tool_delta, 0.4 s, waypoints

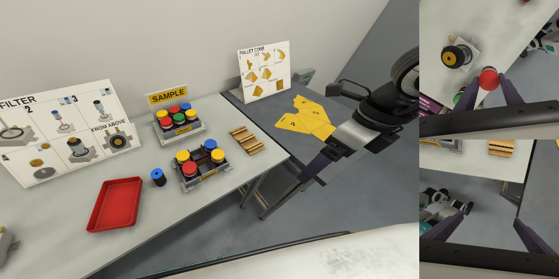R 305 338 200, 0 100 0, 88 0 48, 128. L -560 384 -78, 0 100 0, 96 0 -28, 50. Base. Camera 517, 0 75 66, 100 0 0

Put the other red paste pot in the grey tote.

R500500500500500500501 L549528415500500500490
